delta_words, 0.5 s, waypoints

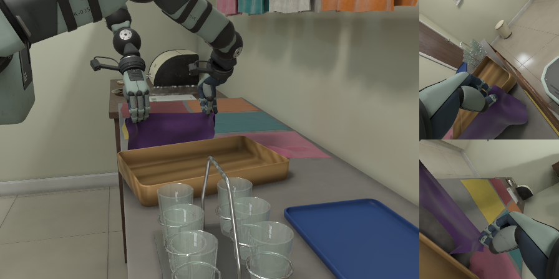R -6 234 1012, 0 100 0, -37 0 93, 0, tips 16 33 103, 18 43 105, 4 35 104, -10 38 102. L -182 234 933, 0 100 -1, -39 1 92, 0, tips 15 -39 101, 16 -50 105, 3 -37 105, -11 -38 102. Base. Camera 342, 0 29 96, 100 0 0

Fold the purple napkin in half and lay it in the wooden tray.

R left 5 down 22 away 22 tipaway 0t500523487i499485493m500494496r500500500 L left 5 down 22 away 20 tipaway 0 open 1t501482490i500514494m501508495r500499500 B500500500
